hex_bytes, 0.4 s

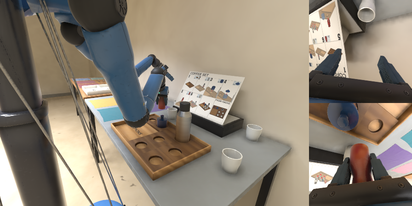R 53 278 911, 15 87 47, -96 0 29, 47. L 143 161 1213, 74 67 -3, 3 0 100, 89. Base. Camera 1233, 1 30 96, 100 -2 0

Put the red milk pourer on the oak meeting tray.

88DA8C9AB79D7EE72D8F98008008008008008000E0800800800
